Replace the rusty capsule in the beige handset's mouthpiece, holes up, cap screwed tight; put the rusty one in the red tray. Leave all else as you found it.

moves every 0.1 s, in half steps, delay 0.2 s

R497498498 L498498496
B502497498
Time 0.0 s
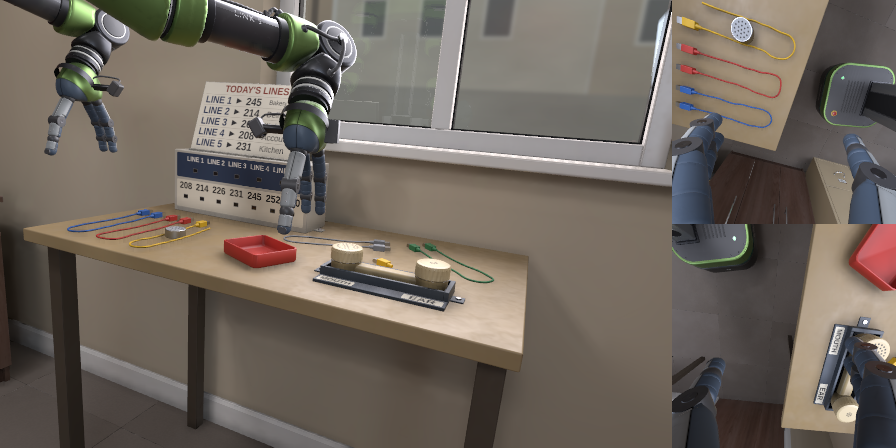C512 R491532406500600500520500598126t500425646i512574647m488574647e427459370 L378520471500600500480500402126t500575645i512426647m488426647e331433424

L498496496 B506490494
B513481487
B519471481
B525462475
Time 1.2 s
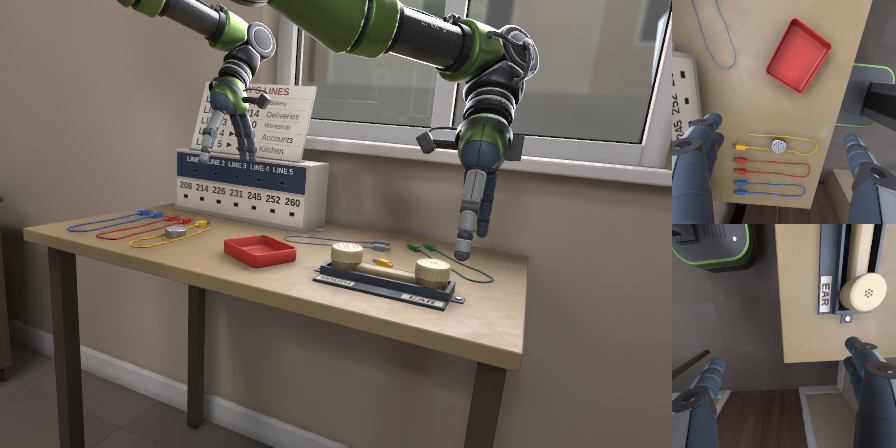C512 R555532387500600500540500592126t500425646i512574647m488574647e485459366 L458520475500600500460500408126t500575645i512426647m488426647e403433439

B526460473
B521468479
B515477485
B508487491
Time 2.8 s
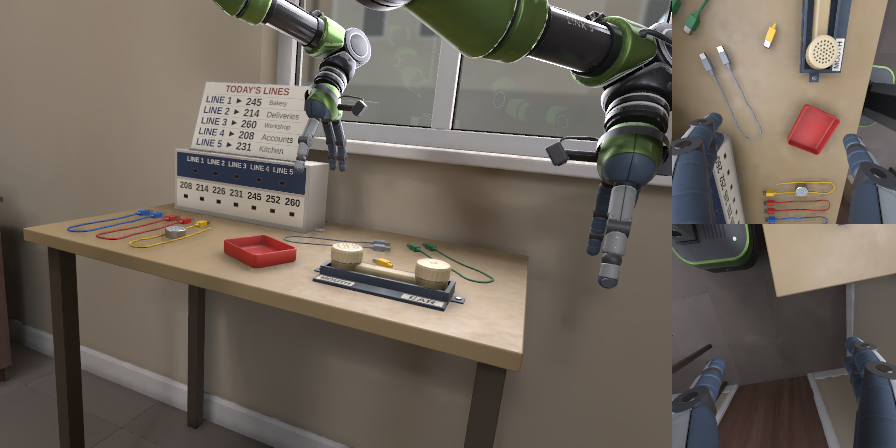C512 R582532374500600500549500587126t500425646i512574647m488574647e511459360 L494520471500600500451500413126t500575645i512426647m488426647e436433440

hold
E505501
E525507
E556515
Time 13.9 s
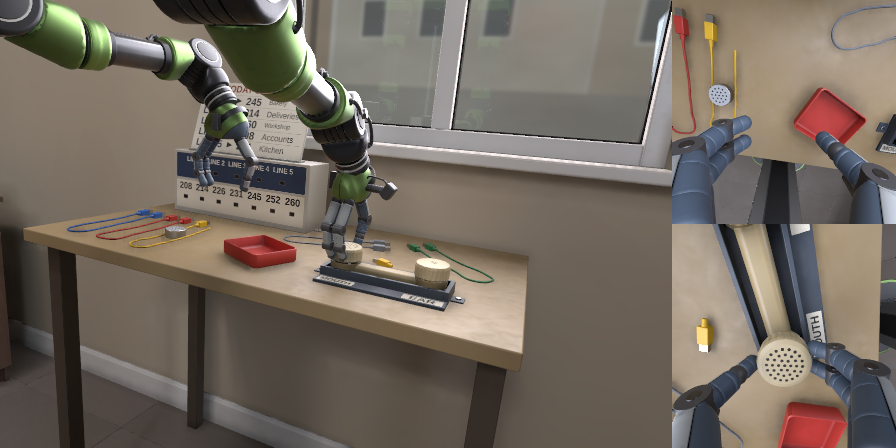C512 R510554444499600500446500416052t500464645i512533646m488534647e474469352 L447533475500600500595500467070t500544645i512457646m488457646e382468409

R498500497500582500500t500494500i500506500m500506500
R499498498499604498500t500494500
R501498502499622498500t500496500m500503500
R501496502501634497500t500500501
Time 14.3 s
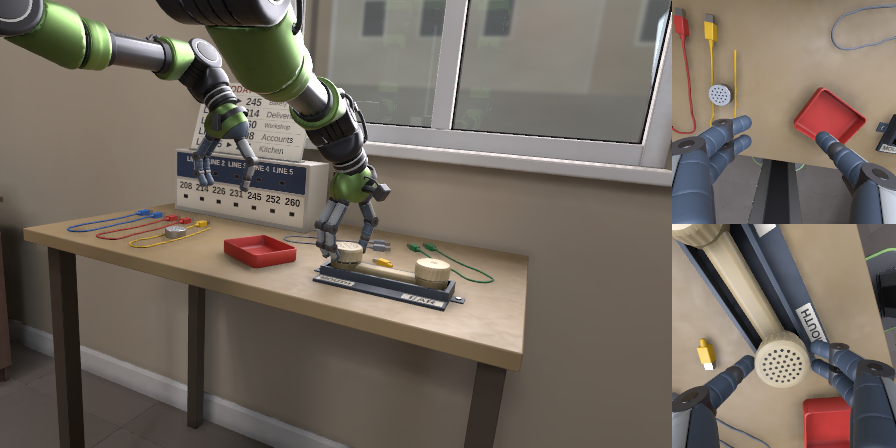C512 R510554443499600500422499437062t500459645i512538646m488538647e474469353 L447533475500600500595500467070t500544645i512457646m488457646e382468409

R501498502501640497500
R500498500501640497500
R500498500499640498500
R500496500500640500500
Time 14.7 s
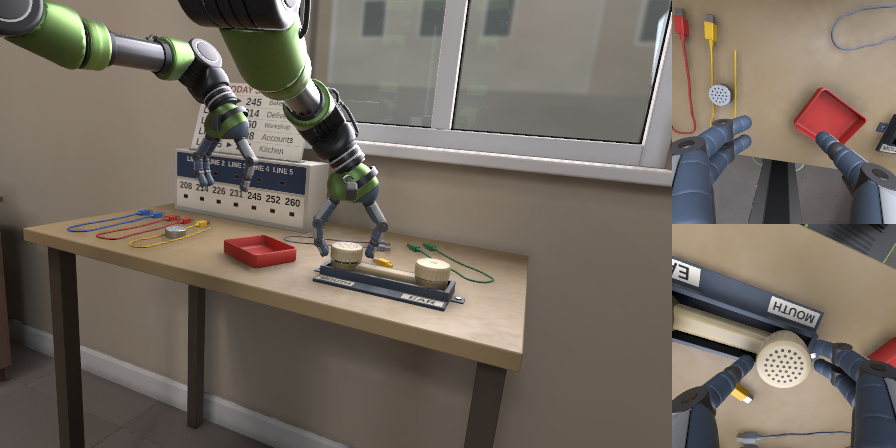C512 R510554443499600501400499508065t500458646i512540646m488540647e475467364 L447533475500600500595500467070t500544645i512457646m488457646e382468409

R499496498498640501500
R501498497498640501500
R501498497498640501500
R501498497498640501500
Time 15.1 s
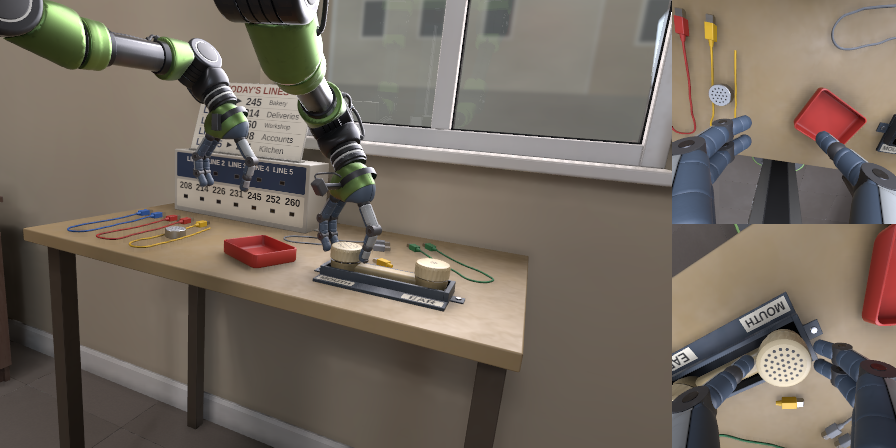C512 R510554444500600501438499578065t500458646i512540646m488540647e479462379 L447533475500600500595500467070t500544645i512457646m488457646e382468409

R501496497498640501500
R501496497498640501500
R501496497498640501500
R501498497500640500500
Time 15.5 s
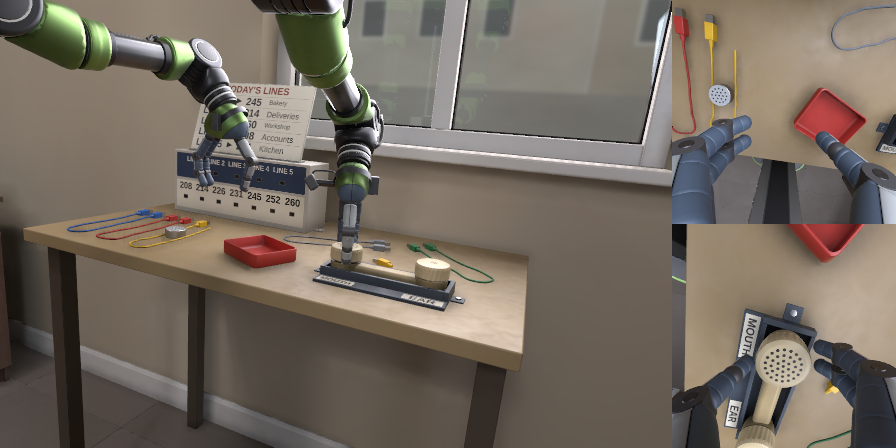C512 R510554444501600501514499599065t500458646i512540646m488540647e486457388 L447533475500600500595500467070t500544645i512457646m488457646e382468409

R500498496501640502500
R500498496501640502500
R498498497501640502500
R498498497501640502500
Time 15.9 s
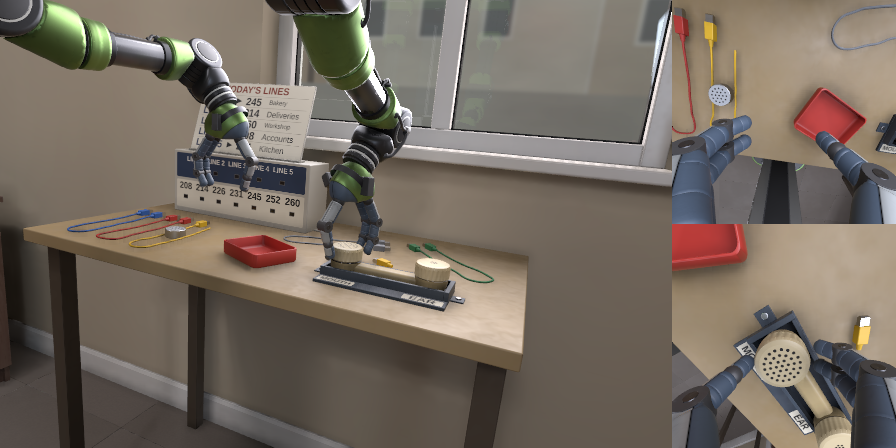C512 R510554444501600500581499558065t500458646i512540646m488540647e490457386 L447533475500600500595500467070t500544645i512457646m488457646e382468409

R498498497501628502500
R498498497501614502500
R496498498501588502500
R498498497501562502500
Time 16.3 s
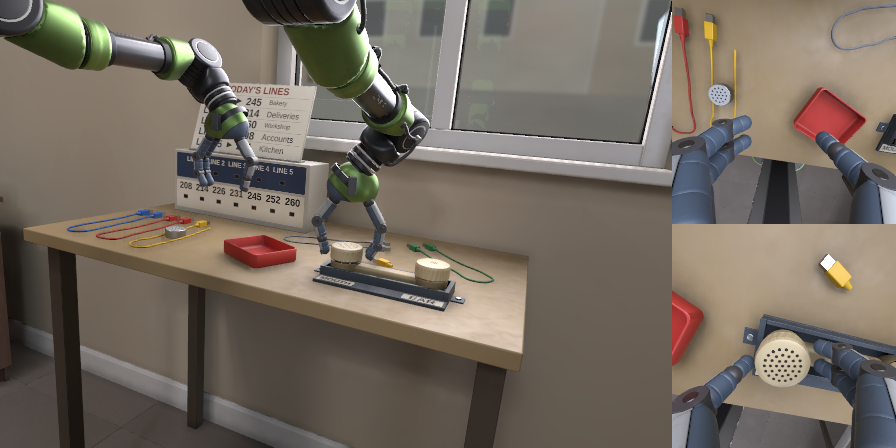C512 R510554443500600499599499484065t500458646i512540646m488540647e488463374 L447533475500600500595500467070t500544645i512457646m488457646e382468409

R499498498500536500500
hold
hold
hold
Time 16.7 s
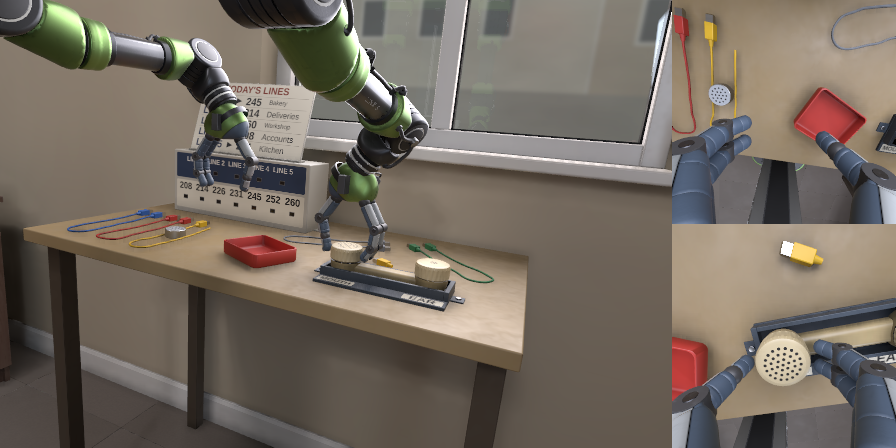C512 R510554443499600499587500450065t500458646i512540646m488540647e484466366 L447533475500600500595500467070t500544645i512457646m488457646e382468409

hold
Rt500505500i500495500m500495500
R497498499502496499500
R497498499500492500500t500505500i500495500m500495500
R497498499500484500500t500505500i500495500m500495500
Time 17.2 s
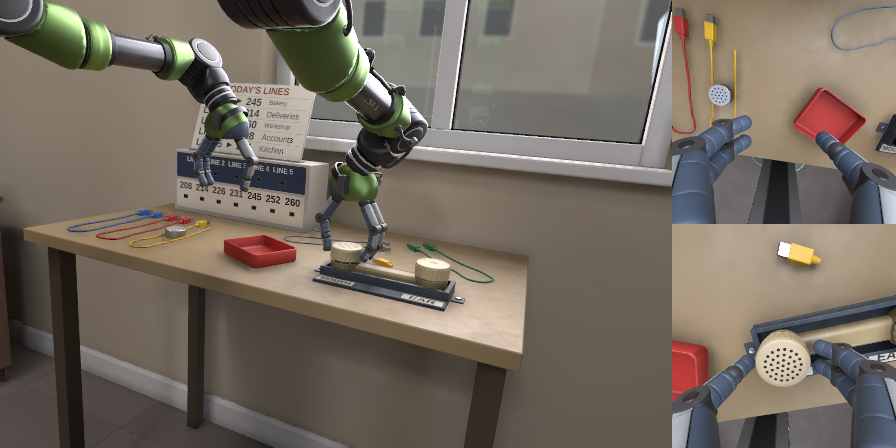C512 R510554443500600499586500449061t500460646i512538646m488538647e484466366 L447533475500600500595500467070t500544645i512457646m488457646e382468409

R499498498500464500500t500505500i500495500m500495500
R500500500500442500500t500500499i500495500m500495500
R500500500500410500500t500505499i500497500m500497500
R500498500500386500500t500516496i500490498m500490498
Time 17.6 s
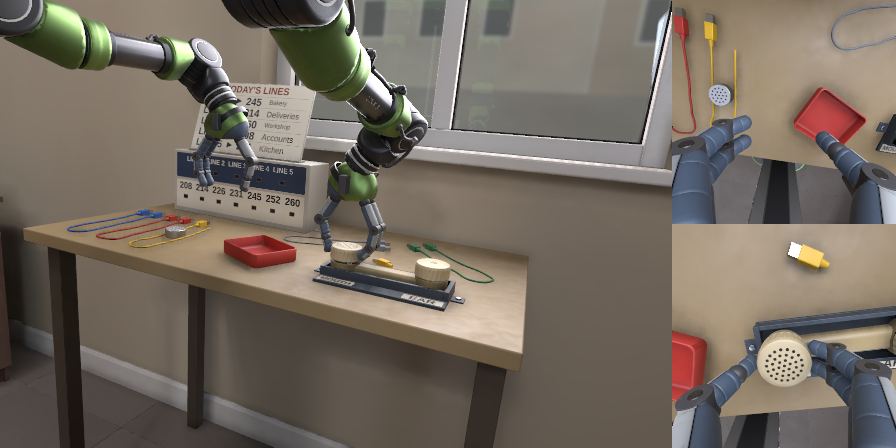C512 R510554444500600500592500461053t500464646i512534647m488534647e485465367 L447533475500600500595500467070t500544645i512457646m488457646e382468409

R499498498500370500500t500526493i500484496m500483496
R499498498498364501500t500528491i500481495m500480495
R497498499498362501500t500527492i500480495m500479495
R499496498498360501500
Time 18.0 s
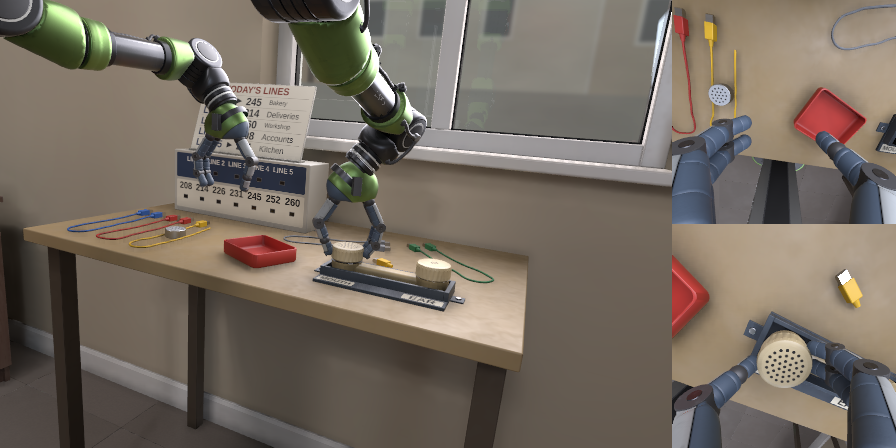C512 R510554444501600501594499534050t500466645i512532646m488533646e490460380 L447533475500600500595500467070t500544645i512457646m488457646e382468409

R498496497498360501500i500479495
R498498497498360501500
R497498499497360499500
R497498499499360498500
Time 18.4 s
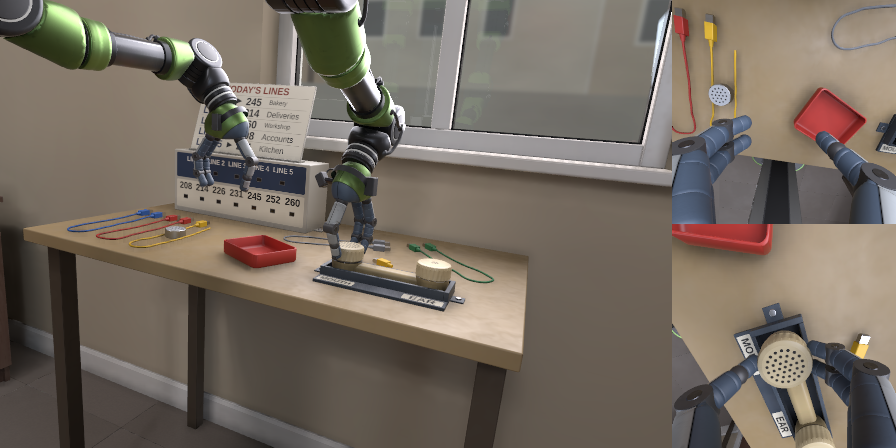C512 R510554444500600501541499591050t500466645i512532646m488533647e489456389 L447533475500600500595500467070t500544645i512457646m488457646e382468409

R497498499499360498500
R499498498499360498500
R499498498499362498500
R499498498502360499500
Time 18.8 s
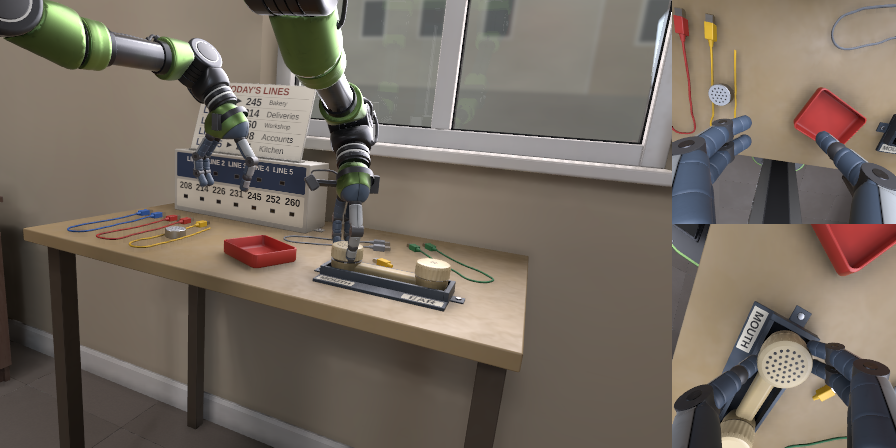C512 R510554444500600500472500596050t500466645i512532646m488533647e484458387 L447533475500600500595500467070t500544645i512457646m488457646e382468409

R499498498502360499500
R499498498502360499500
R497498499501360497500
R497498499502360499500
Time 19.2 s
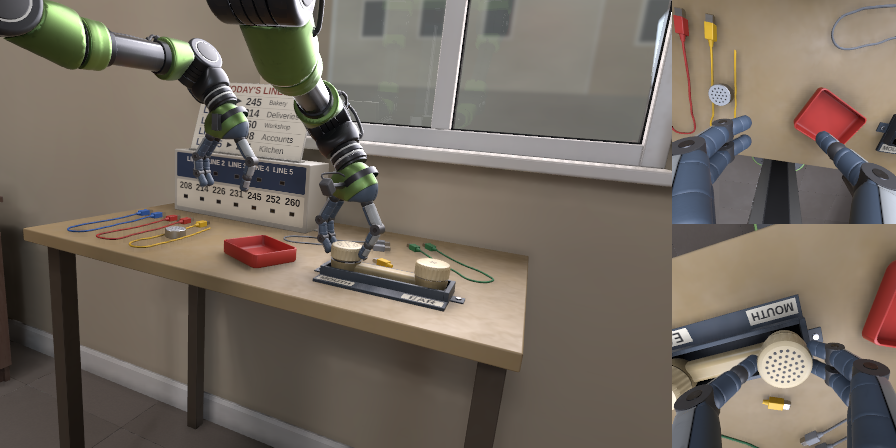C512 R510554444499600500411499546050t500466645i512532646m488533647e478464376 L447533475500600500595500467070t500544645i512457646m488457646e382468409

R497498499503360498500
R497498499503364498500
R496498498503376498500
R496498498504392500500
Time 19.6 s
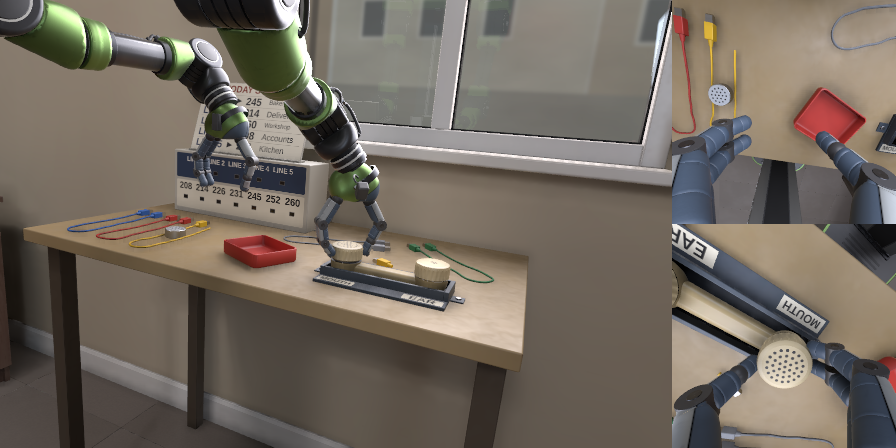C512 R510554444499600499405498468050t500466645i512532646m488533646e475468361 L447533475500600500595500467070t500544645i512457646m488457646e382468409

R497498499504418500500
R498498501504442500500
R498498501503468501500
hold
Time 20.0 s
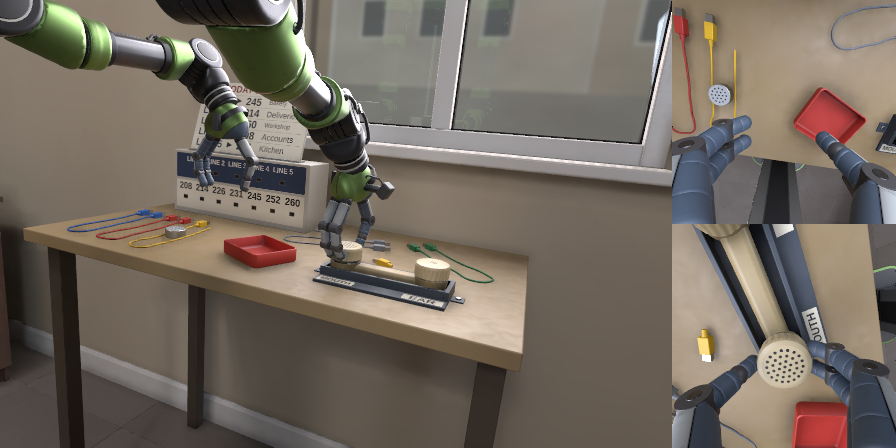C512 R510554443500600499440499420050t500466645i512532646m488533647e474469353 L447533475500600500595500467070t500544645i512457646m488457646e382468409

hold
hold
hold
Rt500520495i500484496m500484496
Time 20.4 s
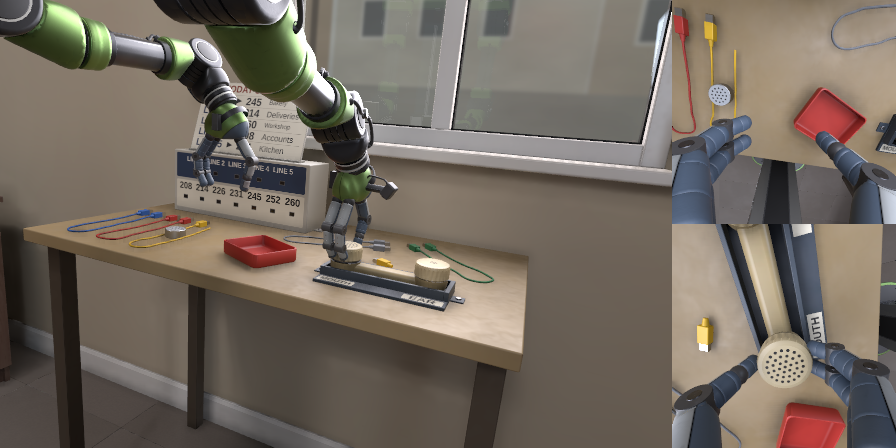C512 R510554443500600500448500415050t500466645i512532646m488533647e474469352 L447533475500600500595500467070t500544645i512457646m488457646e382468409

Rt500507499i500495499m500494499
R497498499500504500500t500499500i500501500m500501500
R497498499500510500500t500498500i500502500m500502500
R497498499500530500500t500497500i500503500m500503500
R497500499500552500500t500496500i500504500m500504500
R499500498500582500500t500494500i500506500m500505500
R499498498502606499500
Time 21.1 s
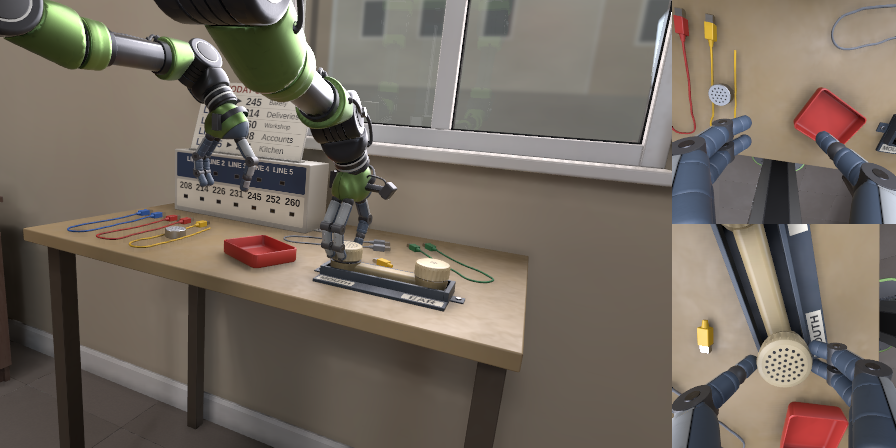C512 R510554444499600500443499418055t500463645i512535646m488536647e474469352 L447533475500600500595500467070t500544645i512457646m488457646e382468409

R500498500501624497500t500498500i500503500
R501496502501634497500t500500501
R501498502501638497500
R500498500499640498500
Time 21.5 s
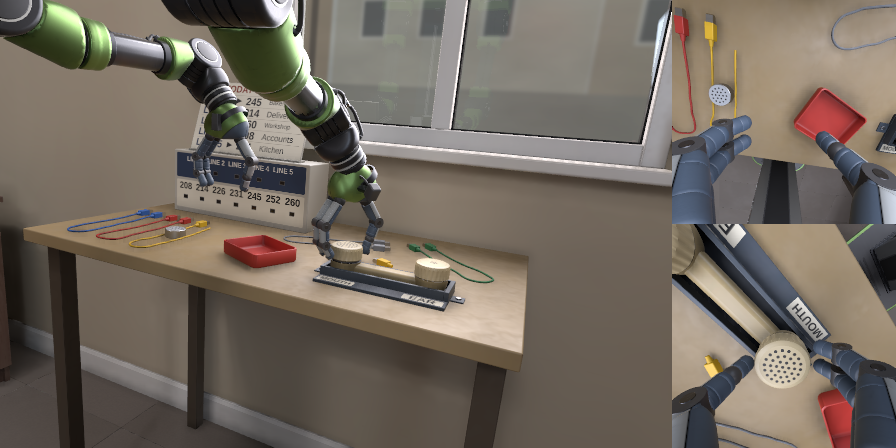C512 R510554443499600500409499459065t500458645i512540646m488540647e474468357 L447533475500600500595500467070t500544645i512457646m488457646e382468409

R500498500499640498500
R499496498500640500500
R499496498500640500500
R501498497498640501500
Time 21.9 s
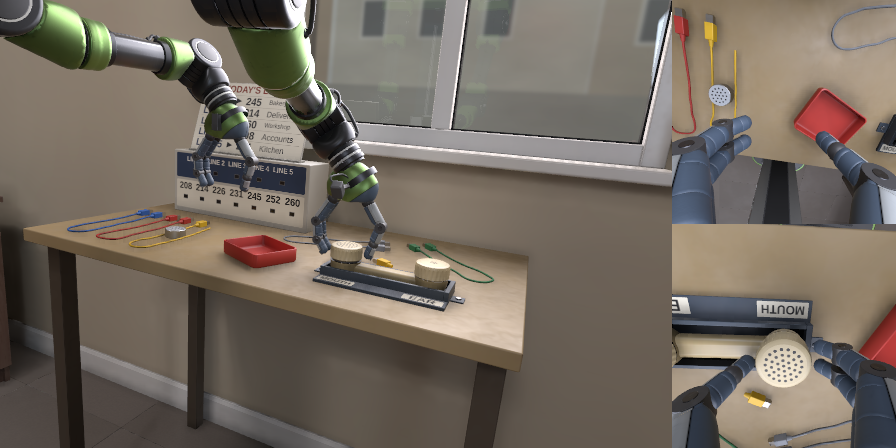C512 R510554444500600501407500537064t500459646i512540646m488540647e477465372 L447533475500600500595500467070t500544645i512457646m488457646e382468409

R501498497498638501500
R501498497498638501500
R501498497498638501500
R501496497498640501500
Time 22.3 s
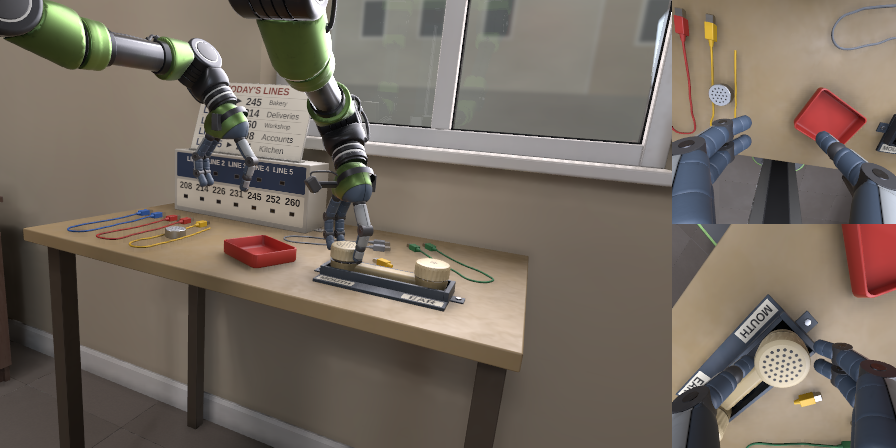C512 R510554444501600501463499593064t500459646i512540646m488540647e482459385 L447533475500600500595500467070t500544645i512457646m488457646e382468409

R501496497498640501500
R501496497501640502500
R500498496501640502500
R500498496501640502500
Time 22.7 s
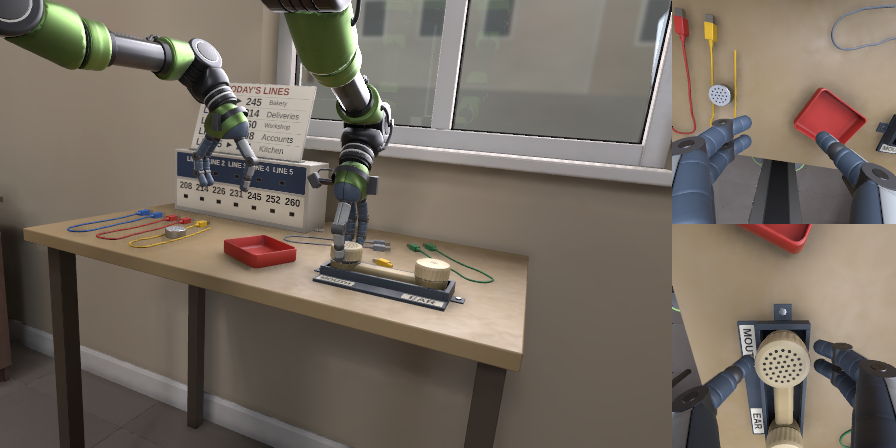C512 R510554444501600500542499591064t500459646i512540646m488540647e489456389 L447533475500600500595500467070t500544645i512457646m488457646e382468409

R500498496499638503500
R498498497501638502500
R498498497501628502500
R498498497501614502500
